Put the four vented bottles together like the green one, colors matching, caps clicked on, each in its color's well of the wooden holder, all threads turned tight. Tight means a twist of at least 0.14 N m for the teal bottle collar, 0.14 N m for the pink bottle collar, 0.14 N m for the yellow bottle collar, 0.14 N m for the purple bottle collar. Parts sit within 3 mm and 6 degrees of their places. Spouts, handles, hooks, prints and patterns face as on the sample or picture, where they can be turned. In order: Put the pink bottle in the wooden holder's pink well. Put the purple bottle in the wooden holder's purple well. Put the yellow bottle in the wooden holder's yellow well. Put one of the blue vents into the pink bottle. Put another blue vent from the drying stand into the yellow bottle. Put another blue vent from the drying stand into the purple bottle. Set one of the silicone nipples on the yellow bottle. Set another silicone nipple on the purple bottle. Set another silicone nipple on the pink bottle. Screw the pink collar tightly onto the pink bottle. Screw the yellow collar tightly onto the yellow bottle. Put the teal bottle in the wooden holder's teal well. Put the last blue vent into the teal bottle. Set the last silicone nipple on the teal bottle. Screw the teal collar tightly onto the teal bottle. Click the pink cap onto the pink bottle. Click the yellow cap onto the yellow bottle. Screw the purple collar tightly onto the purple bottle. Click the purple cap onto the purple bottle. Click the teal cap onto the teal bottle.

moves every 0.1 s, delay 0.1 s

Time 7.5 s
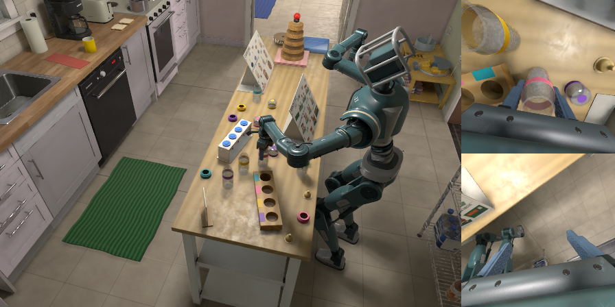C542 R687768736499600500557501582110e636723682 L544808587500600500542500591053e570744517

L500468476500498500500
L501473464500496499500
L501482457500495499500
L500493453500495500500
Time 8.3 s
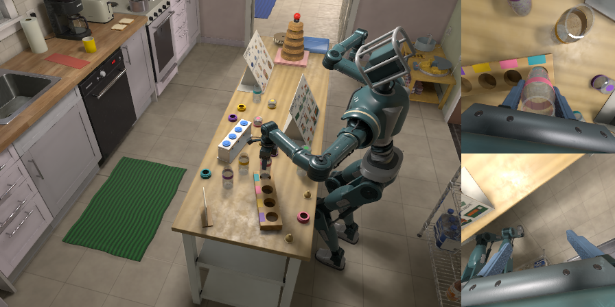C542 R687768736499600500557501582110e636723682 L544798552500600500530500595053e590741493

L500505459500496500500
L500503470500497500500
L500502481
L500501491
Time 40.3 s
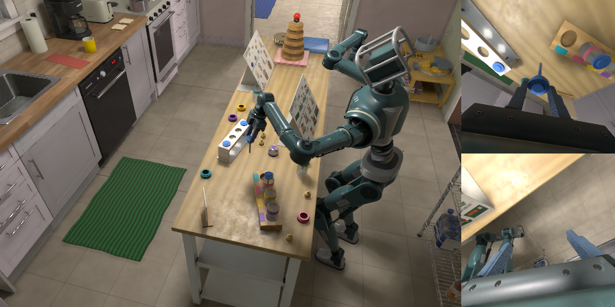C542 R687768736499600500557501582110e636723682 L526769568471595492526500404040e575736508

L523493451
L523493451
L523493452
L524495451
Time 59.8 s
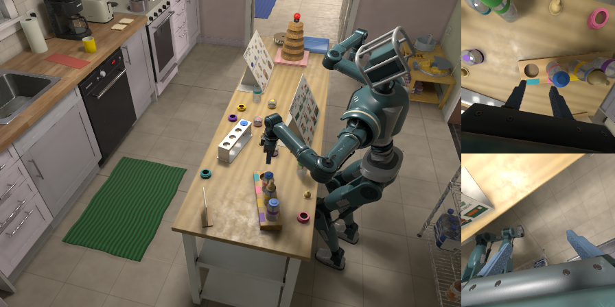C542 R687768736499600500557501582110e636723682 L547785557500600499466499406047e585741497

L500517550501515500500
L499517551500515500500
L500518551500516500500
L500517551501516500500
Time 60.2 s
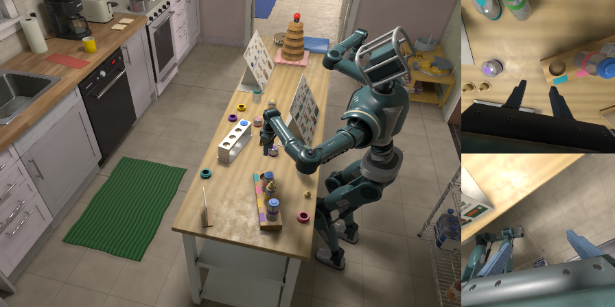C542 R687768736499600500557501582110e636723682 L548793579501600499445500416047e573742512

L501517551501516500500
L500517550500515501500
L500517551500515501500
L501517551500516500500e486505547
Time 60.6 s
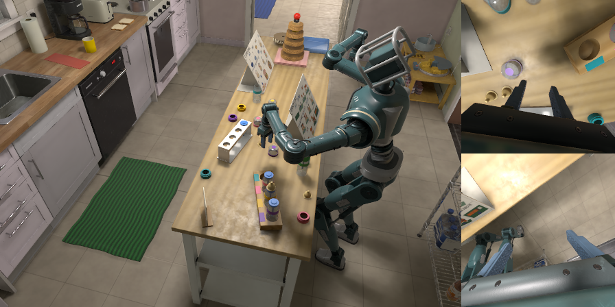C542 R687768736499600500557501582110e636723682 L548802604500600499425500434047e564746531

L501517551501516500500
L500516551501515500500
L500516551501515500500
L500516551500516500500
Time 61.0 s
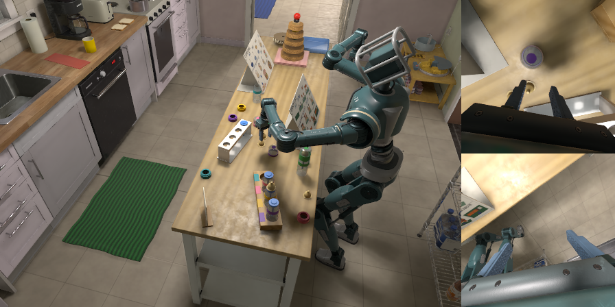C542 R687768736499600500557501582110e636723682 L549808623501600499413500450047e561749553

L500516548500515501500
L500514543501513501500
L500510532501510500500
L500506520501507500500
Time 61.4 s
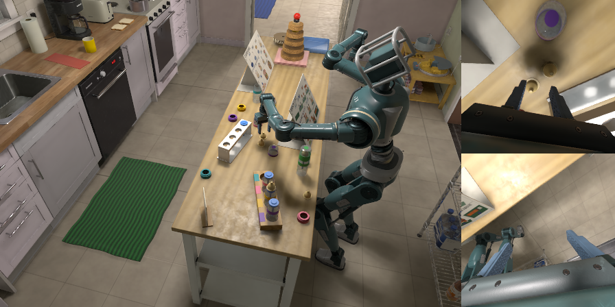C542 R687768736499600500557501582110e636723682 L549814643500600499405500470047e564752571

L500503510
hold
hold
hold
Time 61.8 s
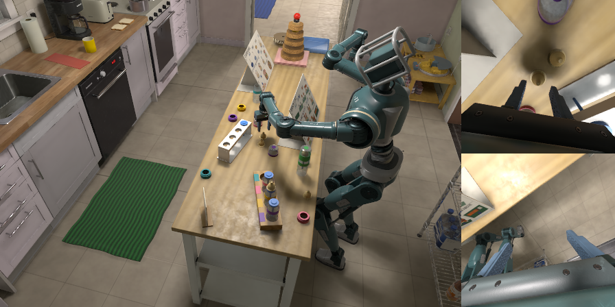C542 R687768736499600500557501582110e636723682 L549815647500600500403500474047e564752574

L500511499
L500522499
L500526500
L500522501
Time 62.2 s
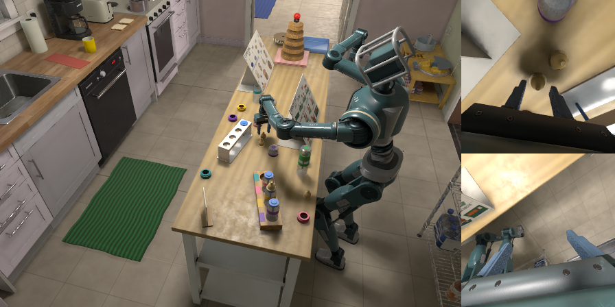C542 R687768736499600500557501582110e636723682 L549824647501600500404501474047e565756574

L500517500
L500511500
L500506500
hold
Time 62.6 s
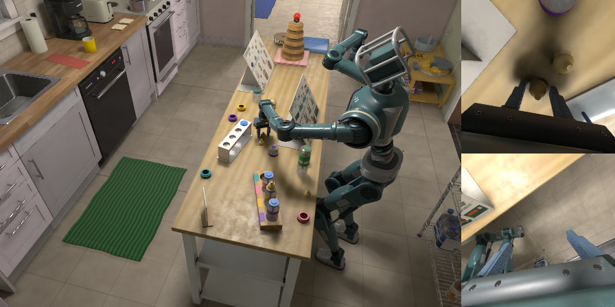C542 R687768736499600500557501582110e636723682 L549828647500600500403500474047e566758575

hold
L500499500500500500478
hold
hold
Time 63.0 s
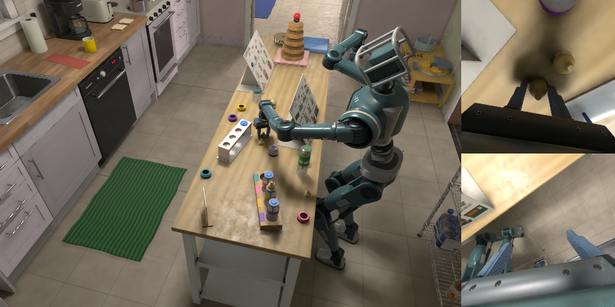C542 R687768736499600500557501582110e636723682 L549828647500600500403500474031e566758575

hold
L500500500500500500494
hold
hold
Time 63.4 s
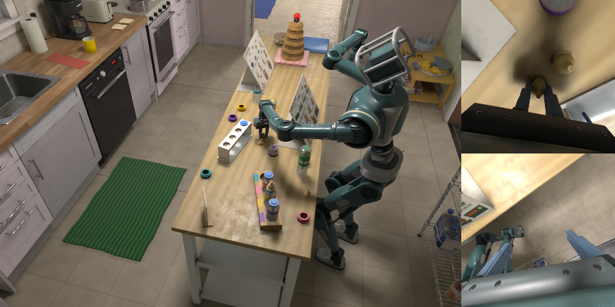C542 R687768736499600500557501582110e636723682 L549828647500600500403500474025e566758575

L500499500500500500490
L500497500
L500488499500500500503
L500487499
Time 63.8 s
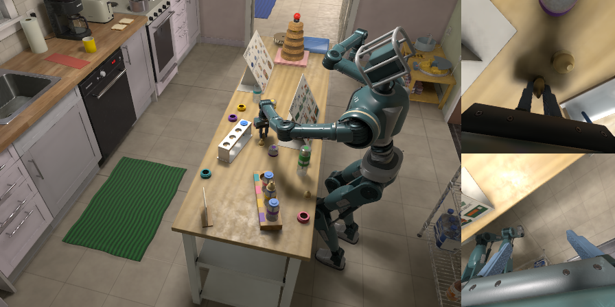C542 R687768736499600500557501582110e636723682 L549826646500600500403500474024e566757574

hold
hold
L500500500500500500523
hold
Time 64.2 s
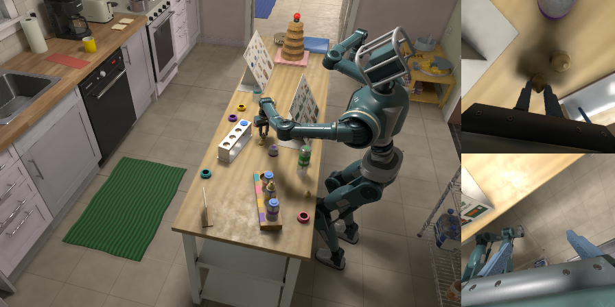C542 R687768736499600500557501582110e636723682 L549824646500600500403500474038e565756574

hold
hold
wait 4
L500500501
hold
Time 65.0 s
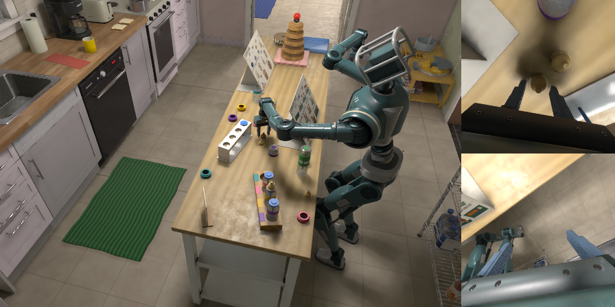C542 R687768736499600500557501582110e636723682 L549824646500600500404500474047e565756574

hold
L500501500
L500505498
L500508496
L500509497
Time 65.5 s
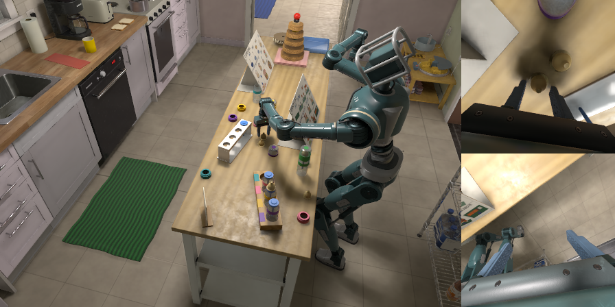C542 R687768736499600500557501582110e636723682 L549825646500600500403500474047e565757574

L500508499
hold
hold
L500500500500500500476
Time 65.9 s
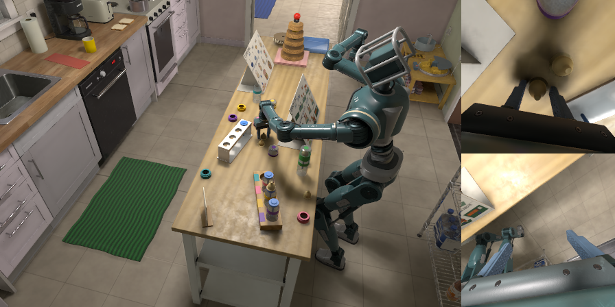C542 R687768736499600500557501582110e636723682 L549828645500600500403500474047e566758574

hold
hold
hold
hold
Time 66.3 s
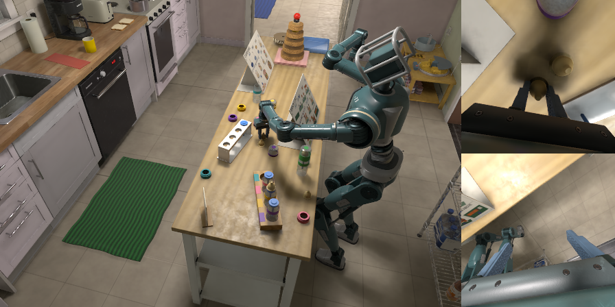C542 R687768736499600500557501582110e636723682 L549828645500600500403500474026e566758574

hold
hold
L500499500
L500496500
L500487500
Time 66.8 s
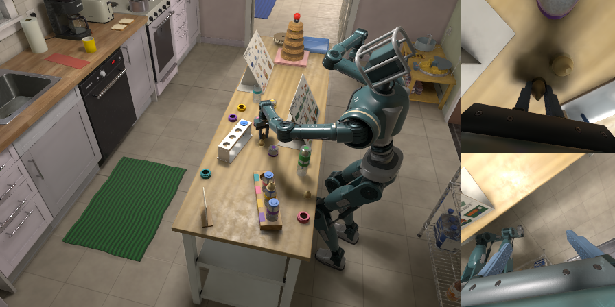C542 R687768736499600500557501582110e636723682 L549827645500600500403500474025e565758573

L500477498
L500467490
L500462480500501500500
L500467466500503500500
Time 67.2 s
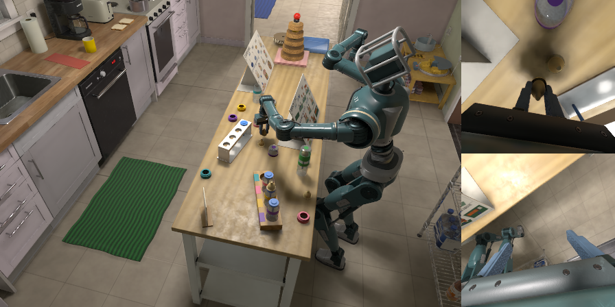C542 R687768736499600500557501582110e636723682 L549814641500600500403500474025e563752568

L500476455500503500500
L500482449499503500500
L500484447499504500500
L500485446500504499500
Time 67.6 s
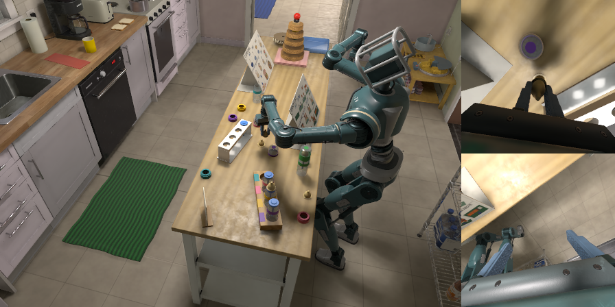C542 R687768736499600500557501582110e636723682 L549805621500600500402499479025e561747547

L500486447500503499500
L500486448499503500500
L500485448499504500500
L500485447500504499500
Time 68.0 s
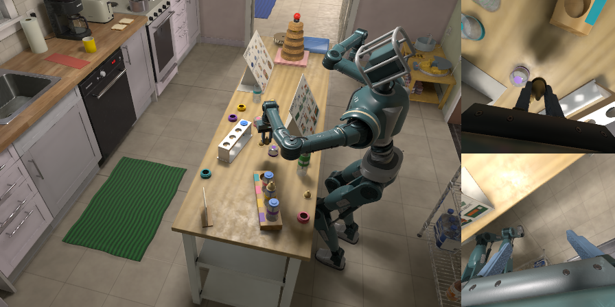C542 R687768736499600500557501582110e636723682 L549798595500600500401500485025e566745525

L500485447500503499500
L500485447499503500500
L500484448499504500500
L500485448500504499500
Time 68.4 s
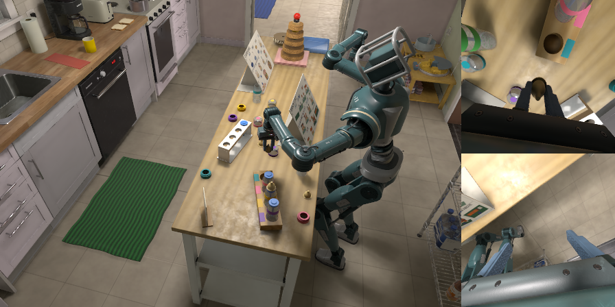C542 R687768736499600500557501582110e636723682 L548791572500600500400500491025e577742506

L500485448500503499500
L500485447499503500500
L500484448499503500500
L500484448500503500500
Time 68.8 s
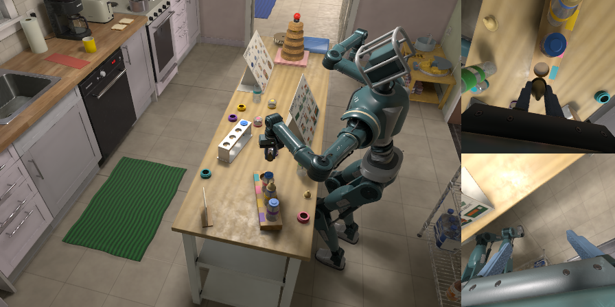C542 R687768736499600500557501582110e636723682 L548785550500600500400500495025e591741492

L500484448500504500500
L500485447500504500500e530501481
L500486447499503500500e526503485
L500492447499503500500e525503488
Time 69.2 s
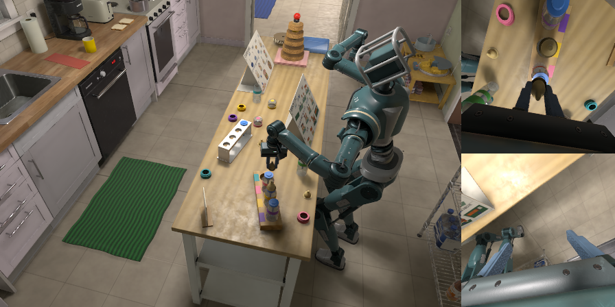C542 R687768736499600500557501582110e636723682 L548779530500600500400500500025e604741484

L500498445500504500500e526502488
L500503445500504500500e525502491
L500506448499503500500e521501494
L500514454499503500500e518500494
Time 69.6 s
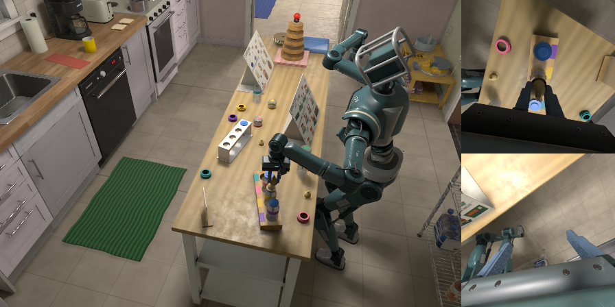C542 R687768736499600500557501582110e636723682 L547779507500600500400500505025e615742479

L500521461500503500500e515500495
L500521473e510501496
L500515483499501500500e506500498
L500507492e502500499
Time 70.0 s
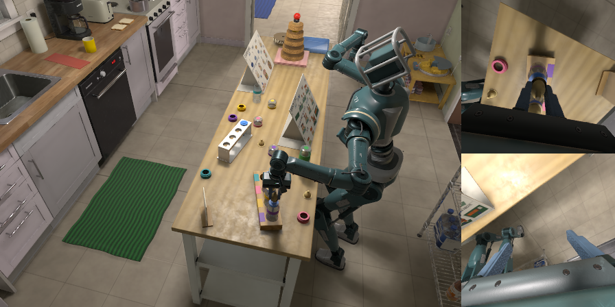C542 R687768736499600500557501582110e636723682 L547788494501600500400501508025e620742478

L500502498e501500499
Le500500500
hold
L500501501
L500505505
L500509509
